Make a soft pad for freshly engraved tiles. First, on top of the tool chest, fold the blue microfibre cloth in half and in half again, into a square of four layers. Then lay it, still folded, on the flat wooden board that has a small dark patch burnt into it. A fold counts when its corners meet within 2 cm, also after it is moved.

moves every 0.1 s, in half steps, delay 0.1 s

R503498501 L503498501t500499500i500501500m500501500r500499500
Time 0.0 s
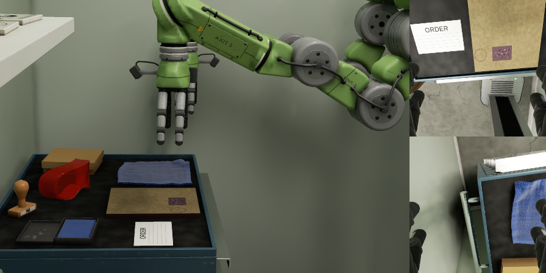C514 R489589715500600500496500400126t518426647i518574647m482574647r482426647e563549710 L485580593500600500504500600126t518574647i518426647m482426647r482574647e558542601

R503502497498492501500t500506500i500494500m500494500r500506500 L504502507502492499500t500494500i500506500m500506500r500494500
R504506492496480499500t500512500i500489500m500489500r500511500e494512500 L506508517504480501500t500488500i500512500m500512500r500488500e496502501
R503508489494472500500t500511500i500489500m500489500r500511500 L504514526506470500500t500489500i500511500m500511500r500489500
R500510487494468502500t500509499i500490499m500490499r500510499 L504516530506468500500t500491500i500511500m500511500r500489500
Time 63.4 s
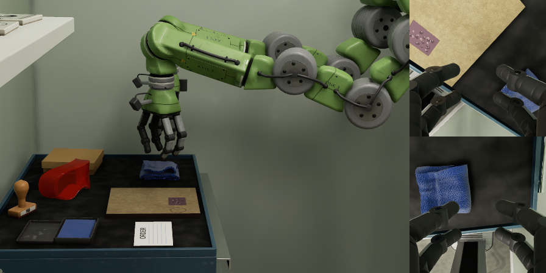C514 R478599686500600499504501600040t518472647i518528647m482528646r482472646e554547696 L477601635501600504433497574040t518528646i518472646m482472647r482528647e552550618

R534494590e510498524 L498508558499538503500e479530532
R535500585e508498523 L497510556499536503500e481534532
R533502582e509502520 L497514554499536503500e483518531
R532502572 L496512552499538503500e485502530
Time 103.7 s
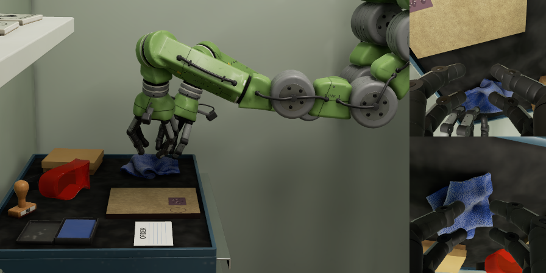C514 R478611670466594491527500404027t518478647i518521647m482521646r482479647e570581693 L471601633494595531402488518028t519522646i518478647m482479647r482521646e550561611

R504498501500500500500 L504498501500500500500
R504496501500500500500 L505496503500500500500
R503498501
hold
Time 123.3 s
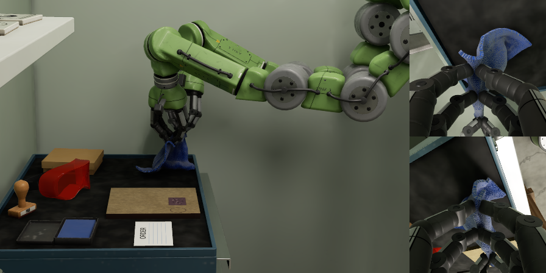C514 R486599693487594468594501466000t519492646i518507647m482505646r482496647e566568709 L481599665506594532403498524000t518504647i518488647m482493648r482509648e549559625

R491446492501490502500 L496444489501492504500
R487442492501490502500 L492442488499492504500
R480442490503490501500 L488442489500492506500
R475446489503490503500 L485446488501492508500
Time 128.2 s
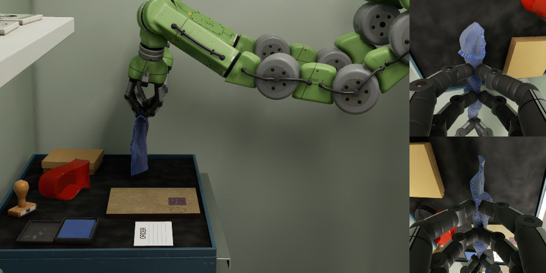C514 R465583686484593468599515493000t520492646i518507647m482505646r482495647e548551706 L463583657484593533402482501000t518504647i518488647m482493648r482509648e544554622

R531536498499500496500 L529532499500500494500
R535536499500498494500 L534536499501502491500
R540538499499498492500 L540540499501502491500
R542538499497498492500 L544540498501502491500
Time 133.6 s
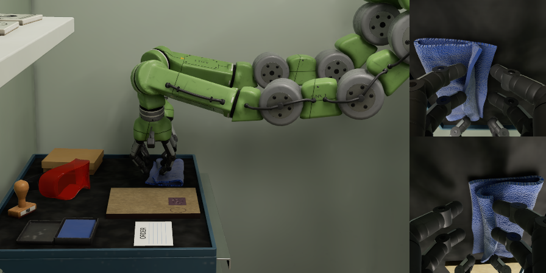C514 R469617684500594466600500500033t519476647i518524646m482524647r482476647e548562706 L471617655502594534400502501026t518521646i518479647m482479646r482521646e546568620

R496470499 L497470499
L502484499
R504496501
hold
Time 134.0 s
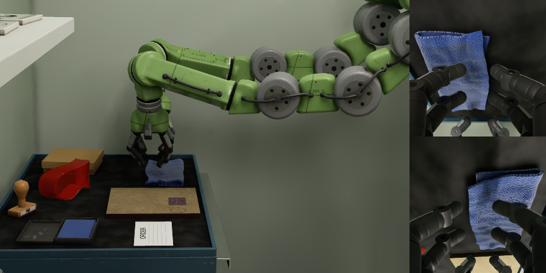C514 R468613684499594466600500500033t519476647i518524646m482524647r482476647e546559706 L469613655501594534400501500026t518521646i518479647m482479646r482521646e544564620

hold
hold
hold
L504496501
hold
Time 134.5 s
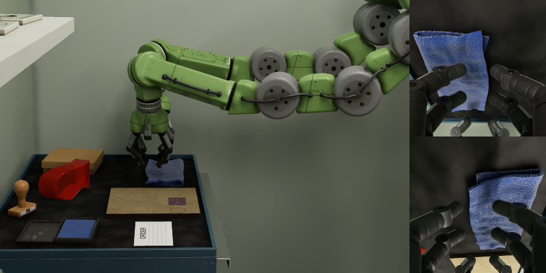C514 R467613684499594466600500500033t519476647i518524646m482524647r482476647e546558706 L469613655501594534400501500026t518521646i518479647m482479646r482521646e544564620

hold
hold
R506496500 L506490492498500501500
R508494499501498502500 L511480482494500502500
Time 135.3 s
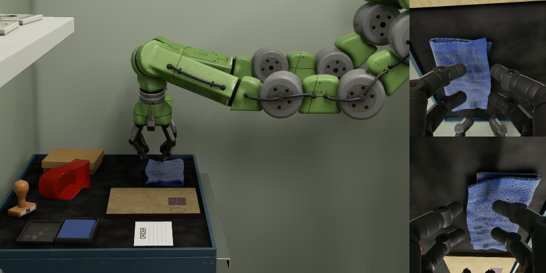C514 R469612684499595468599505511033t519476647i518524646m482524647r482476647e547559705 L471607650501595530400501500026t518521646i518479647m482479646r482521646e546563619

R510492499509464510500 L514472466496502499500
R510492499508462510500 L515472463496502499500
R513494500508462510500 L516476459493500498500
R511492501509464510500 L515478455493500498500
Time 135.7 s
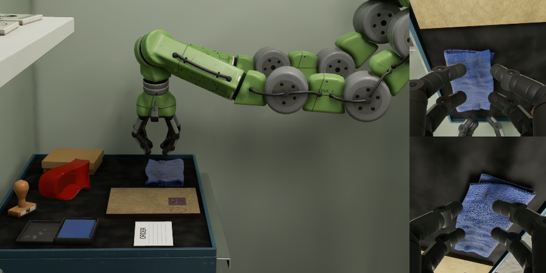C514 R470610684500597474592511538033t519476647i518524646m482524647r482476647e548558703 L474601642501597526400501501026t518521646i518479647m482479646r482521646e548560616

R511494501509464508500 L512482454494500500500
R511494501509464508500 L513486451494500500500
R513498500509464508500 L513490449494500500500
R513498500509464508500 L510494448494500500500
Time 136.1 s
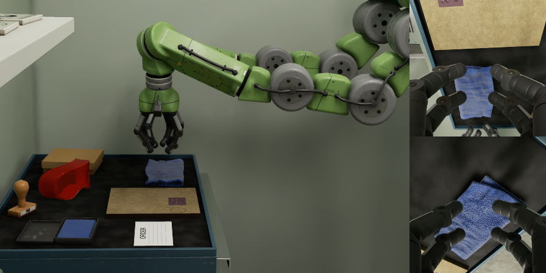C514 R472609685500598481577512563033t519476647i518524646m482524647r482476647e549557702 L476598632501598522400501500026t518521646i518479647m482479646r482521646e550558613

R511498503508464506500 L510496446494500500500
R511502503508462506500 L510500448494500500500
R513504500508462504500 L508504449494500500500
R511502501509464503500 L508504449494500500500
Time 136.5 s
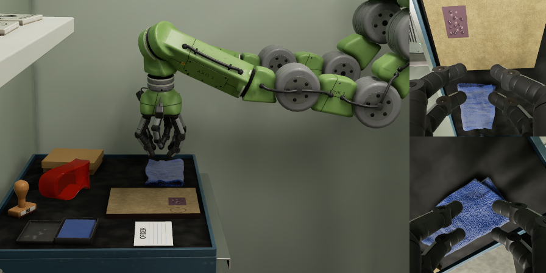C514 R474610685500599487555511582033t519476647i518524646m482524647r482476647e551557700 L478598620500598517400500500026t518521646i518479647m482479646r482521646e552557609

R511502501509464503500 L508504449494500500500
R511504501508462504500e501508491 L508504453494502500500
R511504501508462504500e497512492 L506504456494500500500
R509504501509464501500e499500492 L506506460494500500500
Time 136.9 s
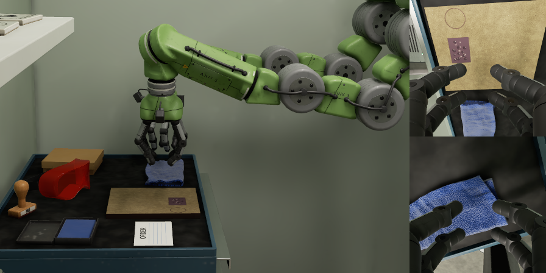C514 R476611685500600493530506595033t519476647i518524646m482524647r482476647e552557698 L479599609501599513400501501026t518521646i518479647m482479646r482521646e553557605

R506502500509464501500 L505504465494500500500
R507504502508466499500 L507504470494500500500
R507502502504478501500 L505504484
R504498501
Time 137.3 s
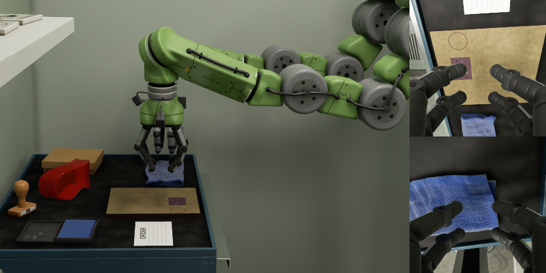C514 R477612685501600500505500600033t519476647i518524646m482524647r482476647e553557697 L479600602501600509400501500026t518521646i518479647m482479646r482521646e554557602

hold
hold
hold
L504498501
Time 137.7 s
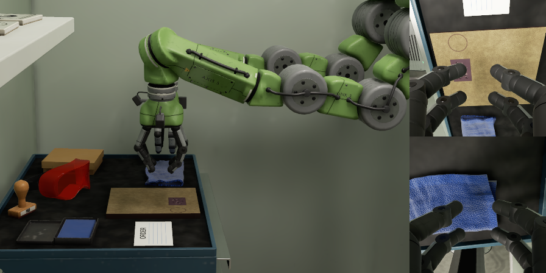C514 R477612685500600500503500600033t519476647i518524646m482524647r482476647e553557696 L479601602501600509400501501026t518521646i518479647m482479646r482521646e554557602

hold
R503498503
hold
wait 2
R504508501
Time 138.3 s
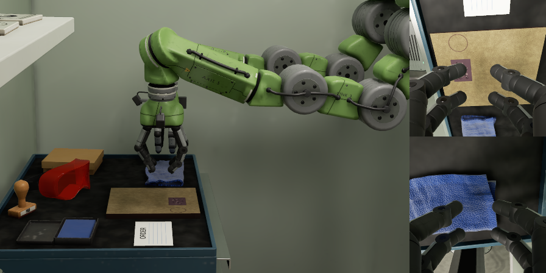C514 R477612686500600500503500600033t519476647i518524646m482524647r482476647e553557697 L479601601501600509400501501026t518521646i518479647m482479646r482521646e554557602

R507518502500498500500
R507526502
R506530500500498500500
R506532500
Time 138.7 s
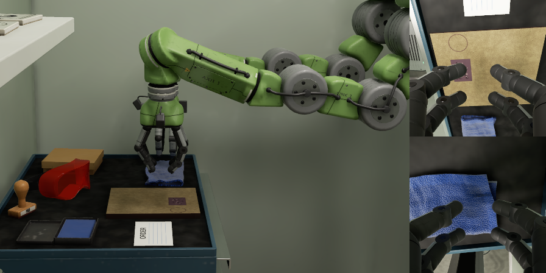C514 R477616686500600500502500600033t519476647i518524646m482524647r482476647e554559697 L479601601501600509400501501026t518521646i518479647m482479646r482521646e554557602

R504530501500498500500
R503526501
R503522501
R503512501
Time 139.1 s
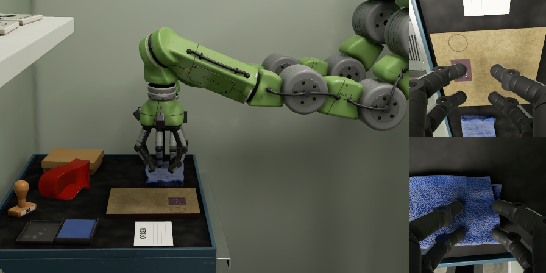C514 R477622686501600500501500600032t519476647i518524646m482524647r482476647e554562697 L479601601501600509400501501026t518521646i518479647m482479646r482521646e554557602

Rr500499500
hold
Ri500500501
Rt500502500i500498501m500497500r500503500
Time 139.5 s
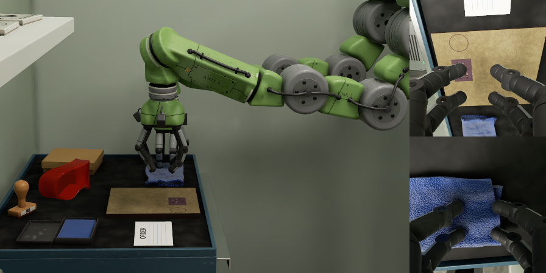C514 R477623686500600500501500600032t519476646i518524646m482524647r482477647e554562697 L479600601501600509400501501026t518521646i518479647m482479646r482521646e554557602

Rt500505500i500496500m500495500r500505500
Ri500495500
Rt500505500i500495500m500495500r500505500
Rt500505500i500495500m500495500r500504500
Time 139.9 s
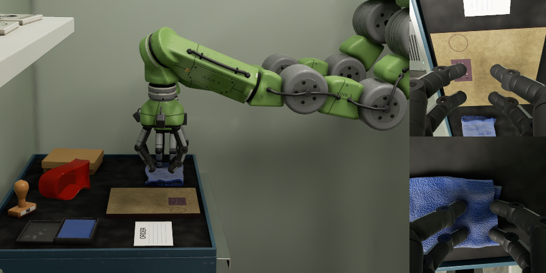C514 R477623685500600500501500600025t519480646i518521647m482520646r482480646e554562697 L479601601501600509400501501026t518521646i518479647m482479646r482521646e554557602

Ri500495500r500504500
Rt500504500i500495500m500496500r500504500
Rt500504500i500495500m500496500r500504500
Rt500504500i500495500m500496500r500504500
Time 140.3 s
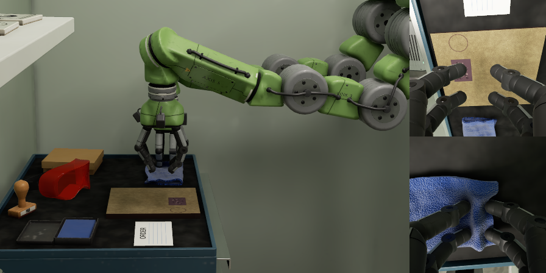C514 R477623685500600500501500600015t519485646i518516647m482515646r482485646e554563697 L479601601501600509400501501026t518521646i518479647m482479646r482521646e554557602

Rt500505500i500495500m500496500r500504500
Rt500505500i500495500m500496500r500504500
Rt500506500i500494500m500495500r500505500
Rt500501499i500498499m500495500r500505500
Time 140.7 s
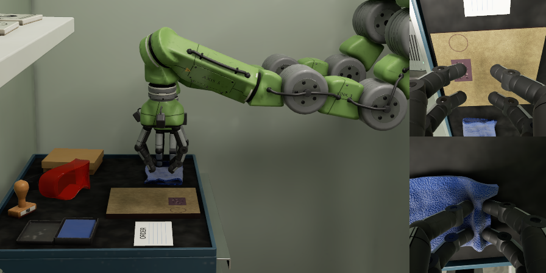C514 R477623685500600500501500600008t519489648i518513648m482512647r482488647e554562697 L479600601501600509400501501026t518521646i518479647m482479646r482521646e554557602

Rm500494500r500506500
Rm500493499r500507499
Rt500507498i500490497m500491496r500509496
Rt500516493i500476489m500478488r500523488
Rt500524487i500465480m500466479r500534479
Rt500526485i500463476m500464476r500536476
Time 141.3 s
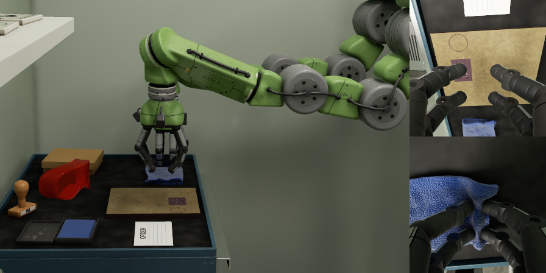C514 R477623686500600500501500600005t519490646i518512647m482510647r482490647e554562697 L479601601501600509400501501026t518521646i518479647m482479646r482521646e554557602

Rt500524486
Ri500464477
Rm500465477
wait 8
R506506500
R505490496
R506472492
R504458482
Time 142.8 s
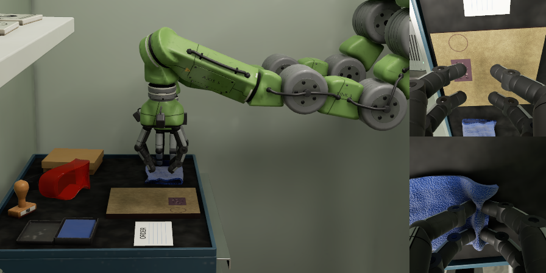C514 R477622685500600500501500600003t519492645i518511647m482509646r482491646e554562696 L479601601501600509400501501026t518521646i518479647m482479646r482521646e554557602

R503452472
R504456467
R504466467
R504484480
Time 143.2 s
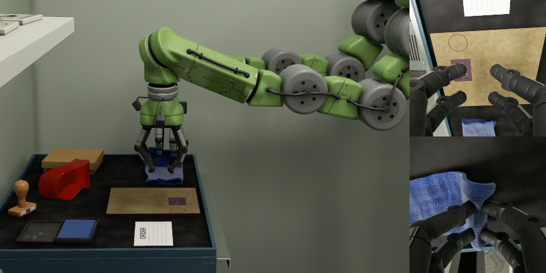C514 R477613680500600500501500600003t519492645i518511647m482509646r482491646e553557694 L479601601501600509400501501026t518521646i518479647m482479646r482521646e554557602

hold
hold
hold
hold
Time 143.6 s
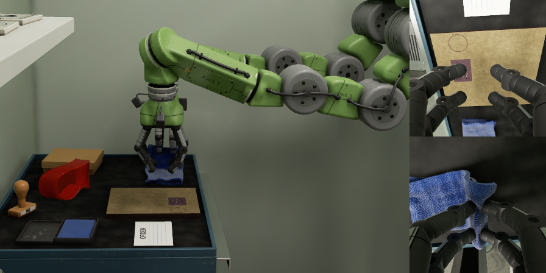C514 R477611677501600500501500600003t519492645i518511647m482509646r482491646e553556692 L479601601501600509400501501026t518521646i518479647m482479646r482521646e554557602

hold
R504498488
R504498473
R503500465
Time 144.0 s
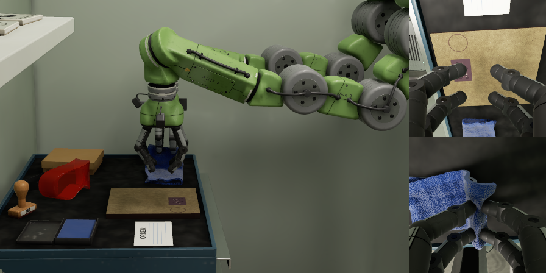C514 R477611676501600500501500600003t519492645i518511647m482509646r482491646e553556692 L479600601501600509400501501026t518521646i518479647m482479646r482521646e554557602

R503502463
R502506461
R504512463
R505516465
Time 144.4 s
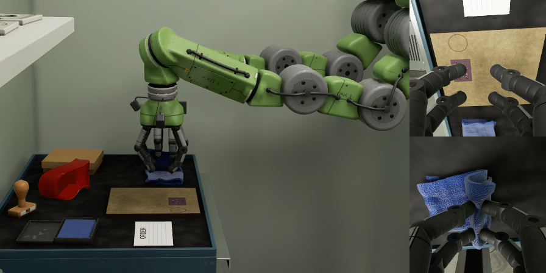C514 R477612668501600500501500600003t519492645i518511647m482509646r482491646e552556688 L479601601501600509400501501026t518521646i518479647m482479646r482521646e554557602

R504522469
R504520475
R504518480
R503510489
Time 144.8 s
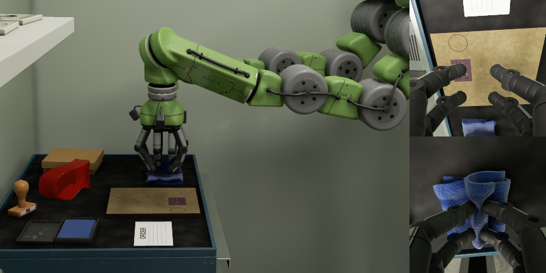C514 R478617660501600500501500600003t519492645i518511647m482509646r482491646e551557684 L479601601501600509400501501026t518521646i518479647m482479646r482521646e554557602

hold
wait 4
Rt500523487i500465478m500466478r500535478
Rt500514492i500475486m500476486r500524486
Rt500495499i500498497m500499497r500501497
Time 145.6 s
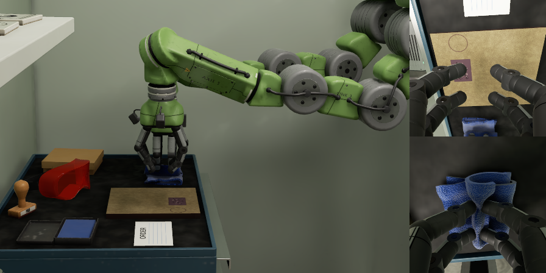C514 R477618659501600500501500600003t519492645i518511647m482509646r482491647e551557683 L479601601501600509400501501026t518521646i518479647m482479646r482521646e554557602

Rt500482501i500515500m500517500r500484500
Rt500481501i500519500m500519500r500481500
Rt499485501i500519501m500520501r500481501
Rt500495500i500508500m500514500r500492500
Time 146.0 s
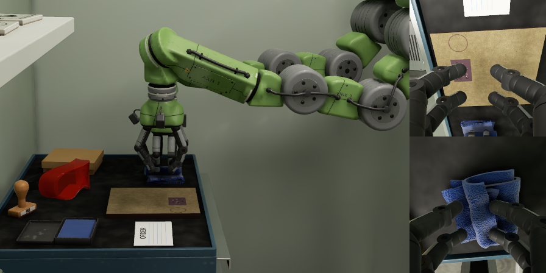C514 R477618659501600500501500600034t519474646i518524646m482524646r482476646e551557683 L479601601501600509400501501026t518521646i518479647m482479646r482521646e554557602

Ri500502500m500510500r500499500
Rt500501500i500499500
Rm500502500
Rm500500501
R505496503m500498501
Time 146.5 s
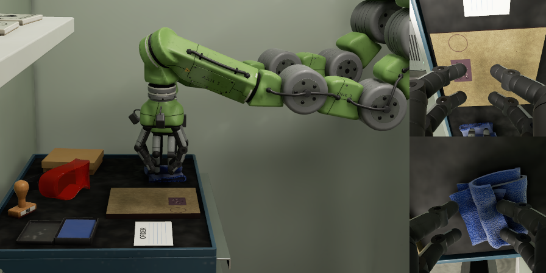C514 R477618659501600500501500600041t519472646i518529646m482534646r482472646e551557683 L479601601501600509400501501026t518521646i518479647m482479646r482521646e554557602

R504494501m500497501
R504494499m500497501
R503492495m500496500
R503490491m500496500
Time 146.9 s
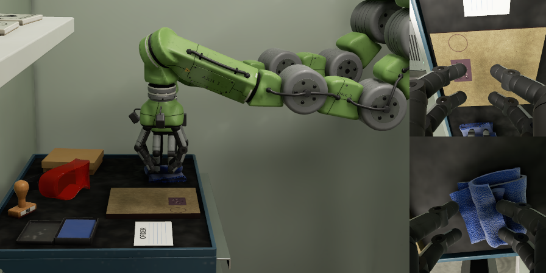C514 R478618658501600500501500600041t518472646i518529646m482532647r482472646e551557683 L479601601501600509400501501026t518521646i518479647m482479646r482521646e554557602

R504488488
R504484488
R503482491
R503486497
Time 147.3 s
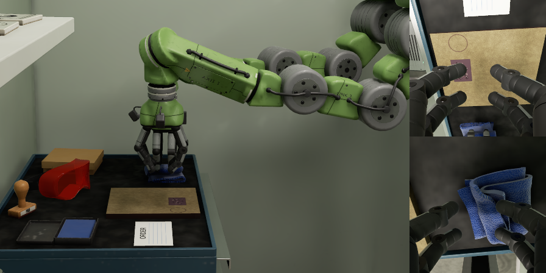C514 R478615656501600500501500600041t518472646i518528646m482528647r482472646e551555682 L479601601501600509400501501026t518521646i518479647m482479646r482521646e554557602

hold
hold
hold
hold
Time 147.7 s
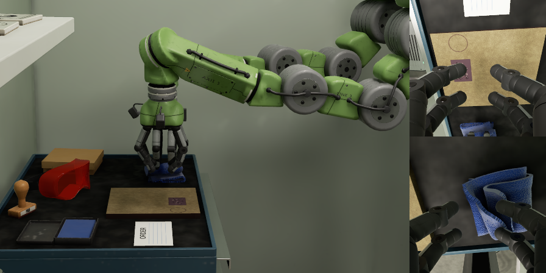C514 R478614655501600500501500600041t518472646i518528646m482528647r482472646e551555681 L479601601501600509400501501026t518521646i518479647m482479646r482521646e554557602

R502482518 L503496514499514503500t500503500i500496500m500497500r500503500
R502464537 L502496527499528503500t500507500i500493500m500493500r500507500
R503454554 L502496537497534503500
R506454563 L502494544497536503500
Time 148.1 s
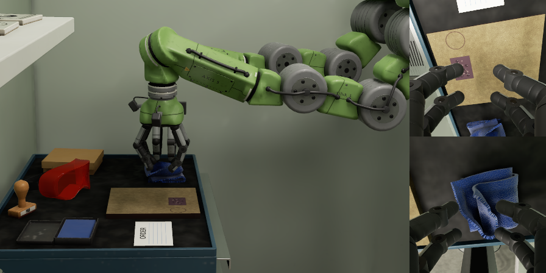C514 R477609660500600500501500600041t518472646i518528646m482528647r482472646e551553683 L479600605501600508401500514035t518526646i518475647m482475646r482525647e554557603

R511456572e503502535 L502496546499536503500
R516462579 L501496546499534503500
R519470584 L501498548499534503500
R523478589 L502496550499534503500
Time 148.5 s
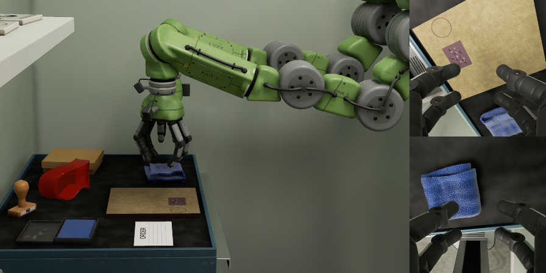C514 R479600676500600499501501600041t518472646i518528646m482528647r482472646e553553691 L479600614501600506408498540040t518528646i518472647m482472646r482528647e554556608

R530488591 L502498552499534503500
R533494592 L501500552499534503500
R531498589 L501502554499534503500
R530502583 L501502554499534503500
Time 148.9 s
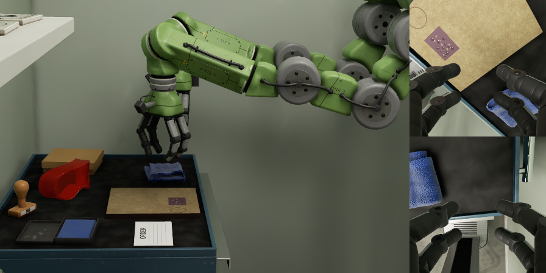C514 R485598695500600499501501600041t518472646i518528646m482528647r482472646e560554700 L478600626501600505422497562040t518528646i518472647m482472646r482528647e553554613

R528504573 L501506554499534503500
R524504559 L501508552499534503500
R515500533 L500510551499534503500
L500510551498534501500
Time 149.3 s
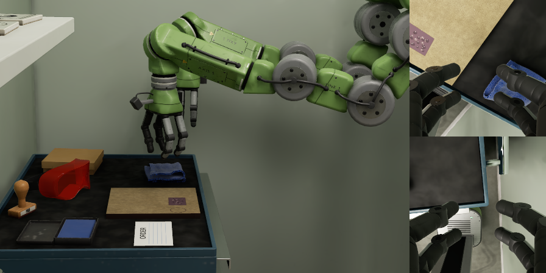C514 R490599710500600500501500600041t518472646i518528646m482528647r482472646e565555707 L478602638500600503441498580040t518528646i518472647m482472646r482528647e553554619

R502498499 L501510548498534501500
L501510546499534503500
L502512546499534503500
L502510544499534503500
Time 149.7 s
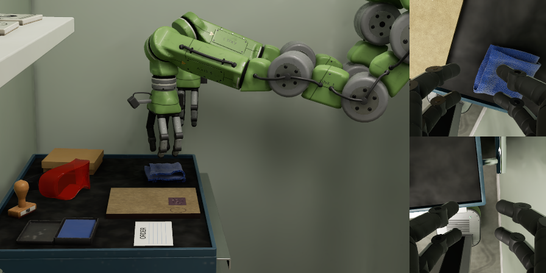C514 R490599710501600500501500600041t518472646i518528646m482528647r482472646e566555708 L477605648501600501464499593040t518528646i518472647m482472646r482528647e551553625

L502510539500534500500
L501508535500534500500
L502510531498534501500
L502508527499532503500
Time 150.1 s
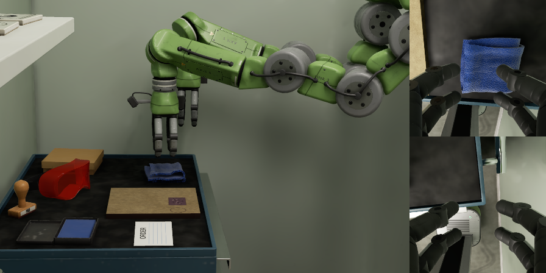C514 R491599710501600500501500600041t518472646i518528646m482528647r482472646e566555708 L477607657501600500489500599040t518528646i518472647m482472646r482528647e550551630

L501502516501520502500
L503500503
hold
hold
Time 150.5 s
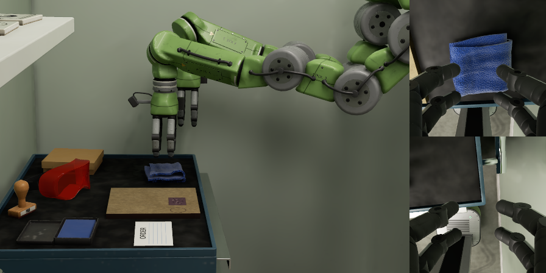C514 R490599710501600500501500600041t518472646i518528646m482528647r482472646e566555708 L477608660500600500501500600040t518528646i518472647m482472646r482528647e549550632

hold
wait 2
R503498497
hold
hold
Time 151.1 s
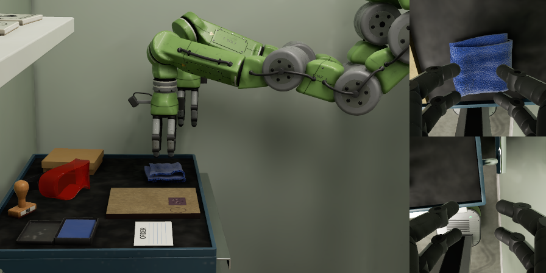C514 R490599710501600500501500600041t518472646i518528646m482528647r482472646e566555708 L477608660500600500501500600040t518528646i518472647m482472646r482528647e549551632

hold
L506510498500498500500
L506522500500496500500
L506532500
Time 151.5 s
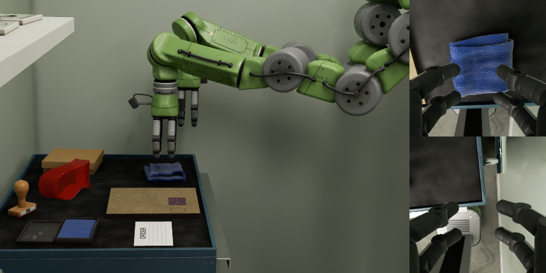C514 R491599710501600500501500600041t518472646i518528646m482528647r482472646e566555707 L477610660500600500500500600040t518528646i518472647m482472646r482528647e550551632

L506534500500498500500
L506536498500496500500
L504536499
L503532497501496502500
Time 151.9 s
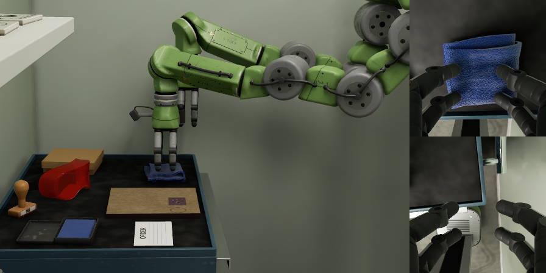C514 R490599710501600500501500600041t518472646i518528646m482528647r482472646e566555708 L478618660501600500497500600040t518528646i518472647m482472646r482528647e550556632

L503526497
L504514499500498500500
L504506499
Li500499500
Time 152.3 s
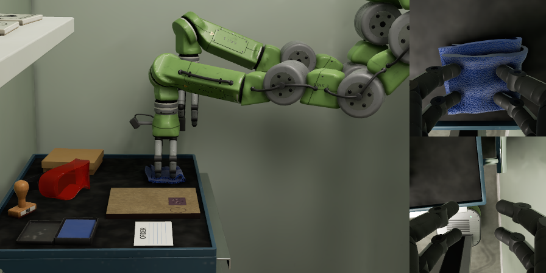C514 R491599710501600500501500600041t518472646i518528646m482528647r482472646e566554708 L478622660500600500496500600039t518528646i518473647m482472646r482528646e550559632

R499500498
Lm500499501
Lt500498500i500502500m500502500r500498500
Lt500496500i500504500m500504500r500496500
L503504497m500505500
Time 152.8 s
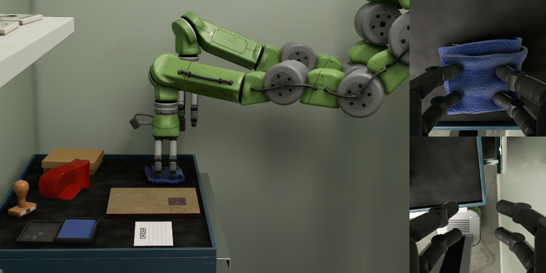C514 R490599710501600500501500600041t518472646i518528646m482528647r482472646e565555707 L478622660500600500496500600039t518527646i518473646m482473646r482527646e550559632

Lt500496500i500504500r500496500
Lt500496500i500504500m500504500r500496500
Lt500496500i500504500m500505500
Lt500496500i500504500r500496500
